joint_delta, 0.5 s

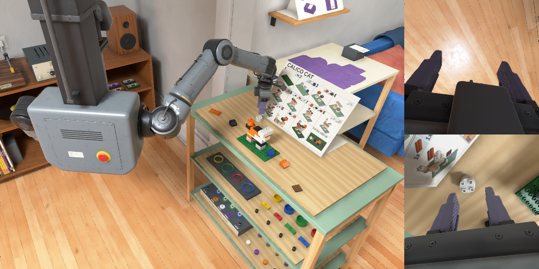R joints 129 26 138 69 32 53 68, 494 -641 872, -1 1 -100, -100 -6 1, 44. L joints 19 -3 -8 82 0 -101 8, 535 176 602, 0 0 -100, 0 -100 0, 94. Torso joints 241. Base. Camera -851 -429 1755, 78 5 -62, 8 -100 2

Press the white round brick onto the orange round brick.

R459500498480531470542500 L500500501501500499500500
